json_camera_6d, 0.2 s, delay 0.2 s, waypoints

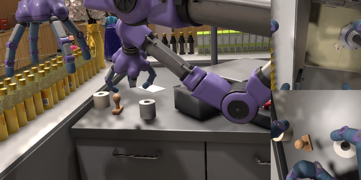R -18 -12 1213, -2 67 74, 19 73 -66, 40, tips 0 -85 179, 54 0 179, 0 -26 113, -54 0 179. L -225 -74 865, 8 95 29, 77 -24 59, 195, tips 0 110 179, 110 0 179, 0 -110 179, -110 0 179. Camera 451, -8 -95 -29
{"right": {"position": [-0.018, -0.012, 1.213], "rotation": [0.982, -0.131, 0.138, 0.189, 0.731, -0.655], "gripper": 0.040, "thumb": [0.000, -0.085, 0.179], "index": [0.054, 0.000, 0.179], "middle": [0.000, -0.026, 0.113], "ring": [-0.054, 0.000, 0.179]}, "left": {"position": [-0.225, -0.074, 0.865], "rotation": [-0.632, -0.171, 0.756, 0.771, -0.245, 0.588], "gripper": 0.195, "thumb": [0.000, 0.110, 0.179], "index": [0.110, 0.000, 0.179], "middle": [0.000, -0.110, 0.179], "ring": [-0.110, 0.000, 0.179]}}

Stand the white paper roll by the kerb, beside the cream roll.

{"right": {"position": [0.032, -0.003, 1.171], "rotation": [0.994, -0.063, -0.093, -0.011, 0.767, -0.642], "gripper": 0.040, "thumb": [0.000, -0.085, 0.179], "index": [0.055, 0.000, 0.180], "middle": [0.000, -0.025, 0.114], "ring": [-0.055, 0.000, 0.180]}, "left": {"position": [-0.225, -0.075, 0.865], "rotation": [-0.631, -0.173, 0.756, 0.771, -0.244, 0.588], "gripper": 0.195, "thumb": [0.000, 0.110, 0.179], "index": [0.110, 0.000, 0.179], "middle": [0.000, -0.110, 0.179], "ring": [-0.110, 0.000, 0.179]}}
